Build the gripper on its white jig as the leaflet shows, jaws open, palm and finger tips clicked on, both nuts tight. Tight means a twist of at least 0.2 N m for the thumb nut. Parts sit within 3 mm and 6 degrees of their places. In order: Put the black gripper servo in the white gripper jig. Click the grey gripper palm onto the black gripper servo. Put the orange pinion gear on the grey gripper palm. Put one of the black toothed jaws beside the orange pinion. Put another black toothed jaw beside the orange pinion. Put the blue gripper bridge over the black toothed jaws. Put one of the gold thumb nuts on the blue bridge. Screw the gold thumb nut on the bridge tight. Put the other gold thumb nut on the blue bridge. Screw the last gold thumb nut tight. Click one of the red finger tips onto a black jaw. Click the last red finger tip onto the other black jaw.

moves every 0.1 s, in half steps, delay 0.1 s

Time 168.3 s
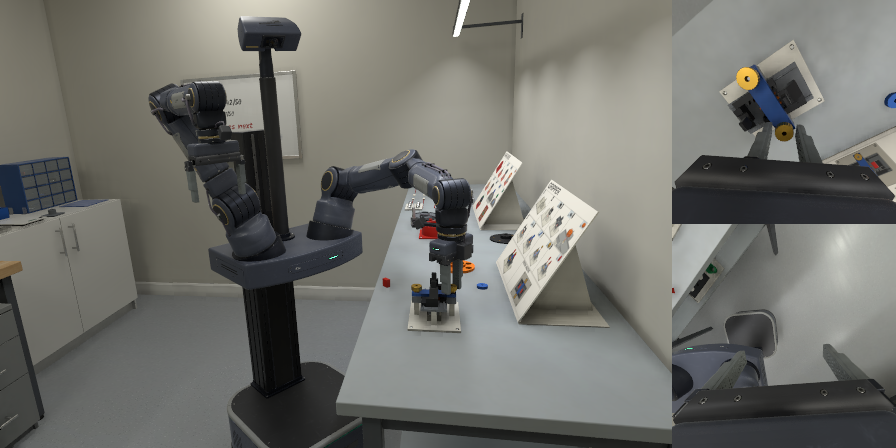C514 R428549524500600500423500436110e383491588 L564611509500600500568500574033e550547586

L501498503500380500500
L499498502500380500500
L498498504498382499500
L501498503500382500500
L501498503500384500500
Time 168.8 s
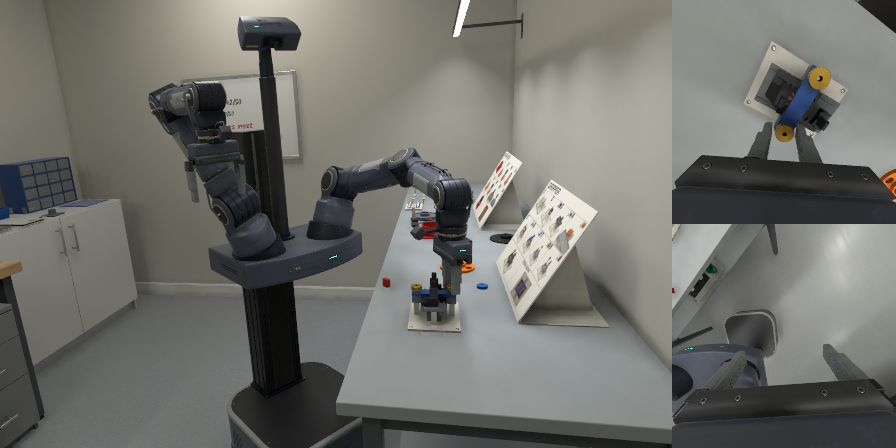C514 R428549524500600500423500436110e383491588 L563611509500600500468500595033e550545586

L499498502500382500500e496500498
L498498504500384500500
L500498504500380500500
L501498503500380500500
L499498502500380500500
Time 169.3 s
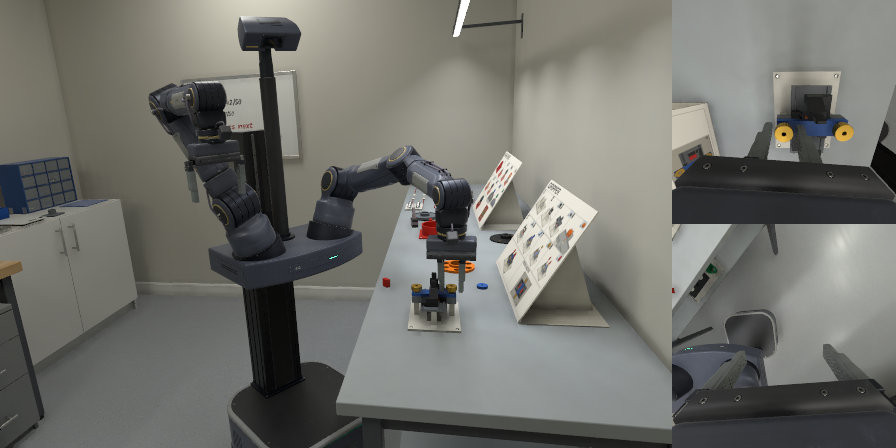C514 R428549524500600500423500436110e383491588 L564611509500600500402500519033e549544586

L499498502500382500500e496500498
L499498502500384500500
L501500503500382500500
L499500502500382500500
L499498502498382499500
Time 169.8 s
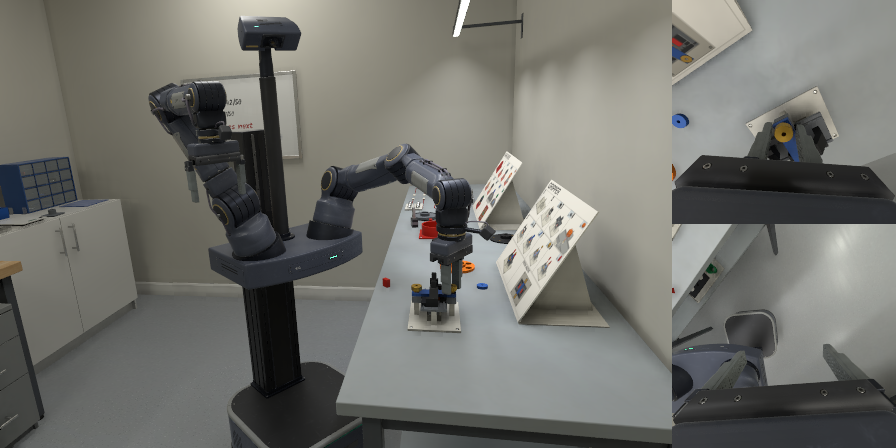C514 R428549524500600500423500436110e383491588 L564611509500600500437500423033e547543585

L501498503498382499500
L500496504500382500500
L499498502500388500488e494500499
L499498502500430500500
L501500503500472500500
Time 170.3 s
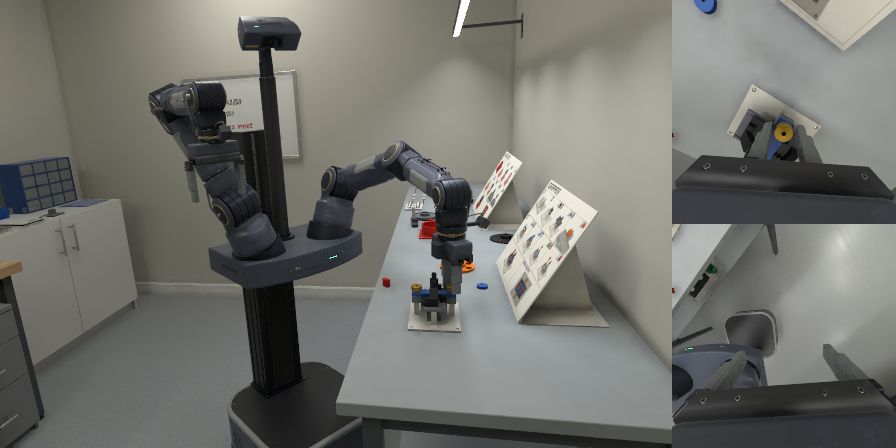C514 R428549524500600500423500436110e383491588 L563611509500600500536500407033e545541584

L501498503
hold
hold
L499498502499510502500
L499498502499548502494
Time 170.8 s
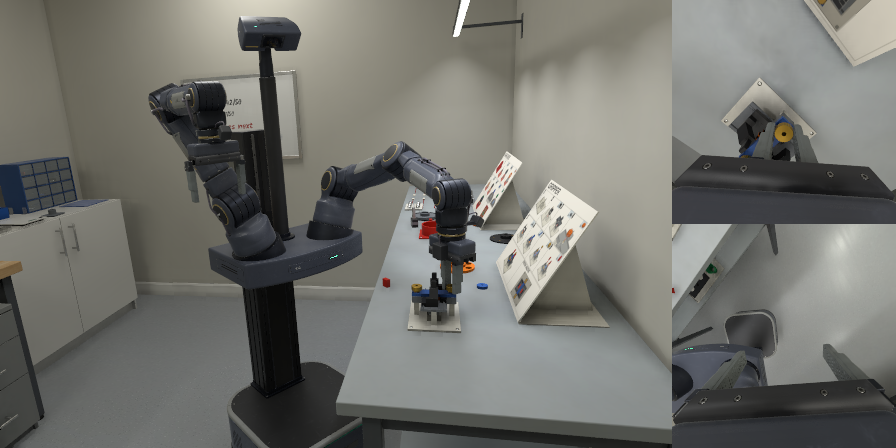C514 R428549524500600500423500436110e383491588 L564611509500600501547500412025e545541584

L499498502500590500500
L498498504498612499500
L500498504500618500500
L499498502500618500500e510512503
L499498502500618500500
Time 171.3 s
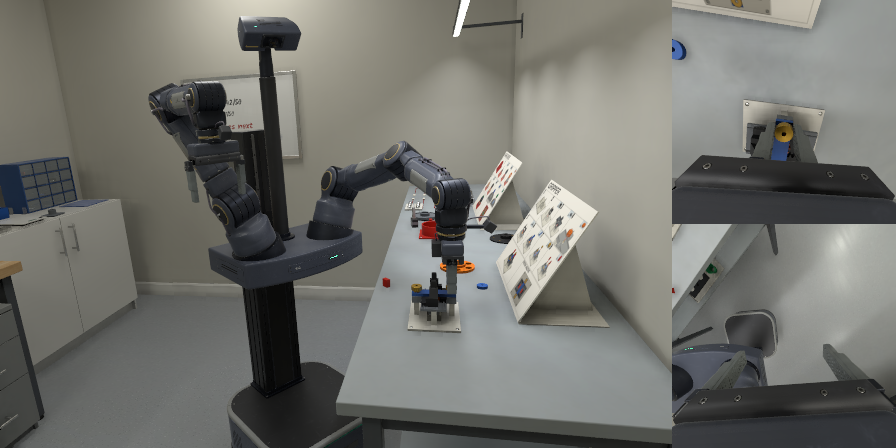C514 R428549524500600500423500436110e383491588 L564611509500600500474500404025e547541585

L501498503499618502500
L501498503499618502500
L499498502500618500500
L499498502500618500500
L499498502500618500500
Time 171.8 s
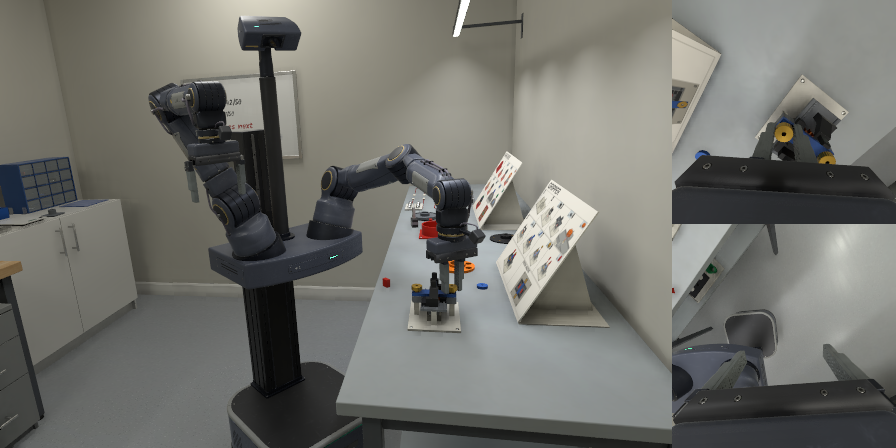C514 R428549524500600500423500436110e383491588 L564611509500600500403500477025e548543586

L499498502500618500500e507514504
L498498504500618500500
L500498504499616502500
L499498502500620500500
L499498502500620500500
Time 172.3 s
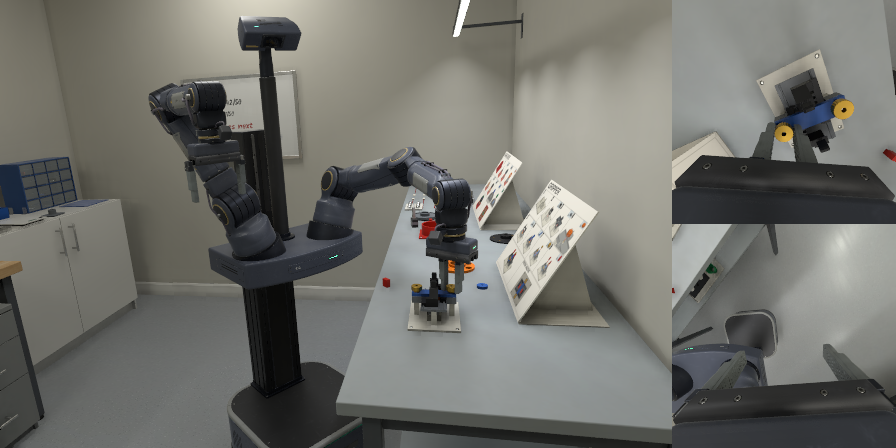C514 R428549524500600500423500436110e383491588 L564611509500600500432500574025e550545586

L499498502500616500500
L499498502500616500500
L499498502500620500500
L501498503500620500500
L501498503499616502500e506512501
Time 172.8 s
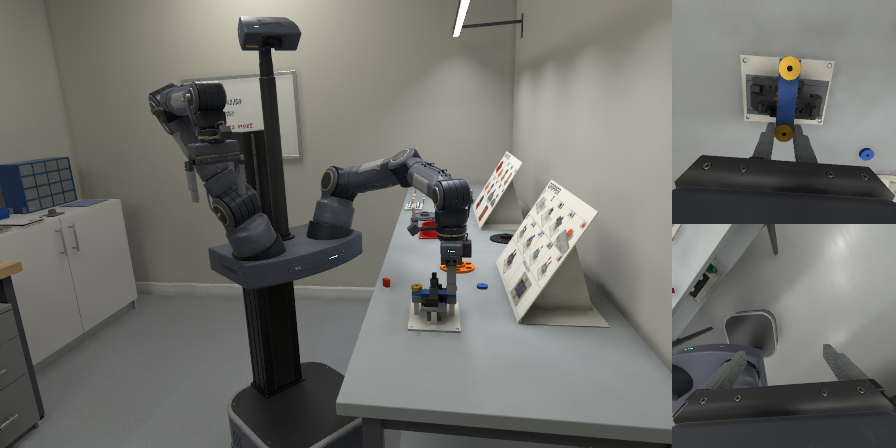C514 R428549524500600500423500436110e383491588 L564611509500600500534500594025e550546586

L501498503500608500500
L499498502500570500500
hold
hold
hold
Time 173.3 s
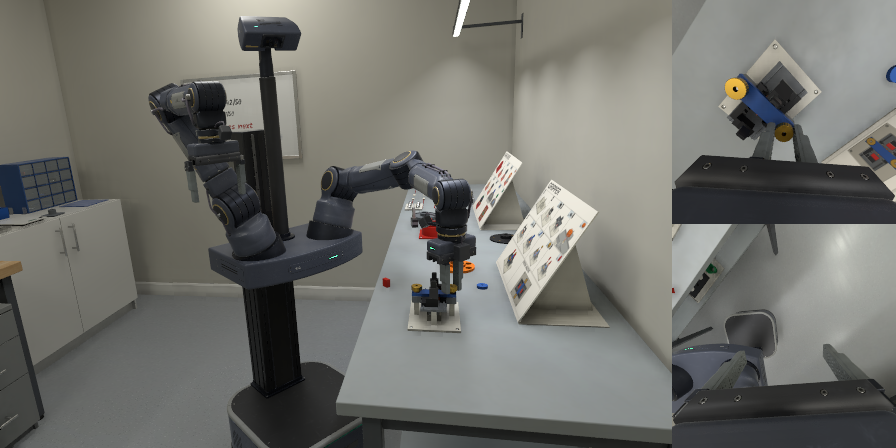C514 R428549524500600500423500436110e383491588 L564611509500600500588500547025e551548586

L501498503500500500510
L501498503500500500508
hold
hold
L498498504500474500500
L498498504500430500500
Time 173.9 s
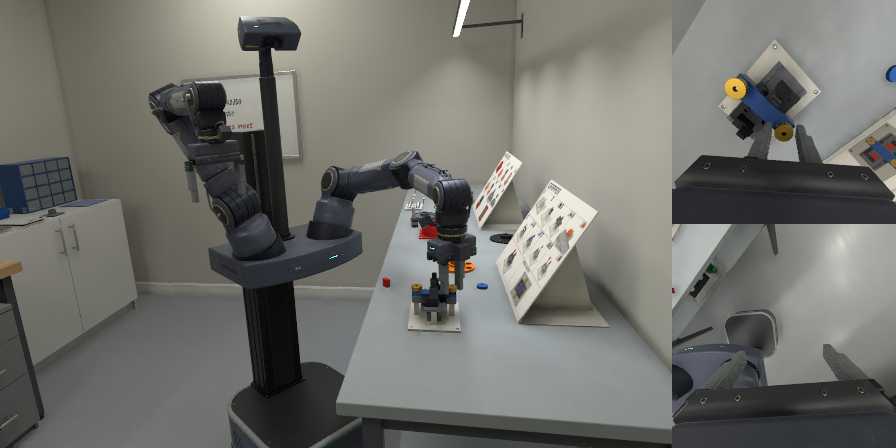C514 R428549524500600500423500436110e383491588 L564611509500600500587500548033e551548586

L499498502498396499500
L501498503498384499500e501498498
L499498502500380500500
L501500503500382500500
L498500504500380500500
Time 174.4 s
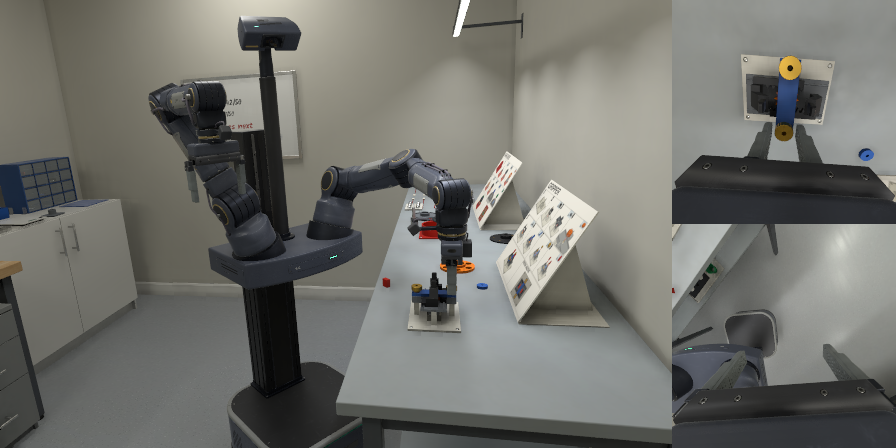C514 R428549524500600500423500436110e383491588 L564611509500600500511500599033e550547586

L498498504500382500500
L499496502500382500500
L501498503500382500500e498502499
L501498503500382500500
L501500503500382500500
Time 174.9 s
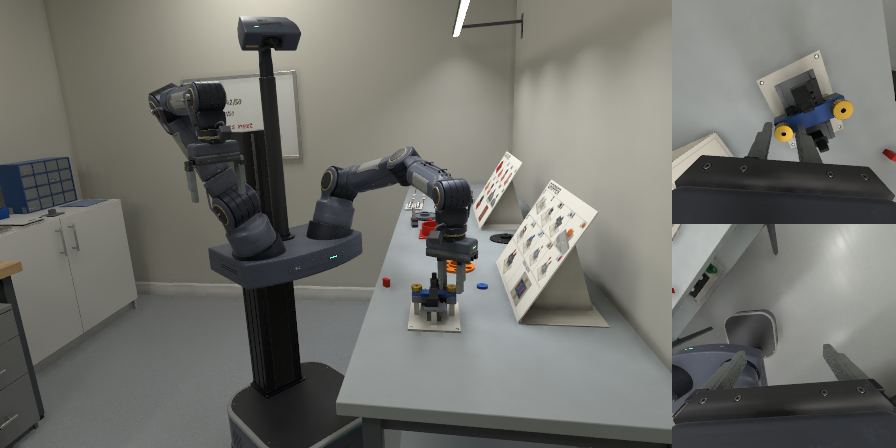C514 R428549524500600500423500436110e383491588 L564611509500600500418500557033e549545586

L499498502498384499500
L498498504500382500500
L500498504500382500500
L499498502500382500500
L499498502500384500500e498502499
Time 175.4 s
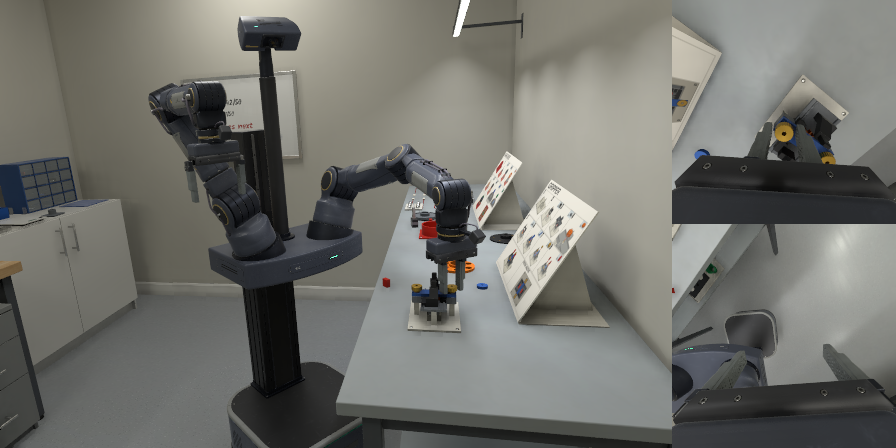C514 R428549524500600500423500436110e383491588 L564611509500600500410500456033e548543585

L499498502500380500500
L501500503500382500500
L499498502498382499500
L501498503498382499500
L501498503500382500500
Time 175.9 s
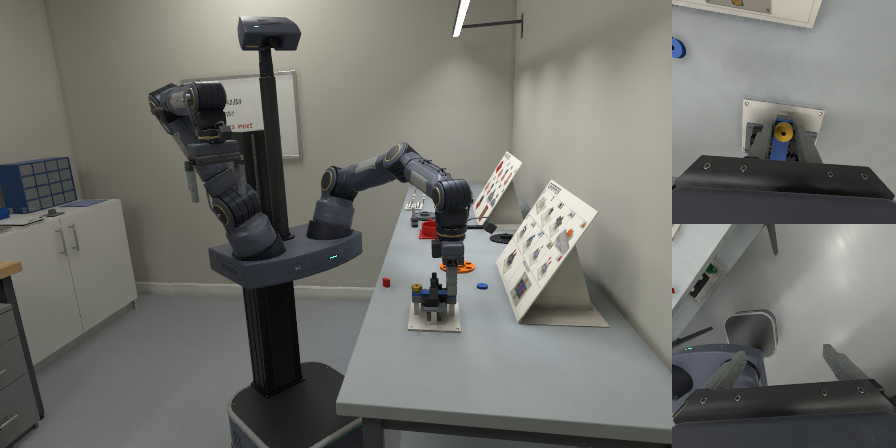C514 R428549524500600500423500436110e383491588 L564611509500600500496500400033e547542585

L499498502500408500488
L499498502500452500500
hold
hold
hold
